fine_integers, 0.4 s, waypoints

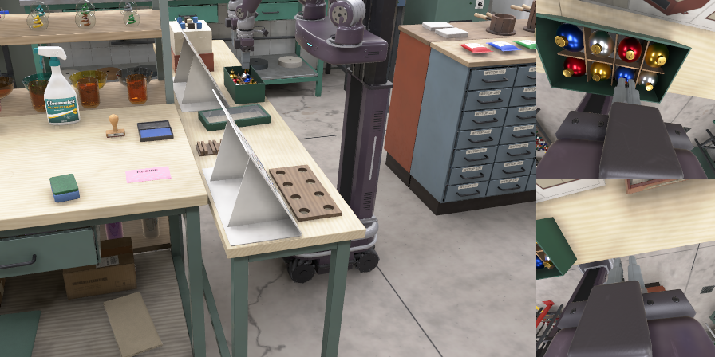R 329 -415 133, 0 -1 -100, 0 -100 1, 13. L 345 -163 110, 0 1 -100, -1 -100 -1, 4. Base. Camera 882 2032 841, -25 -84 -49, -96 27 2
32924,-41490,13264,31341,14,-12,1332,34534,-16326,10990,-31353,135,58,433,0,0,0

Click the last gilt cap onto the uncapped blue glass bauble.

32911,-41506,13260,31338,14,-13,1332,34054,-16229,8887,-31359,143,51,32,-3,-3,0
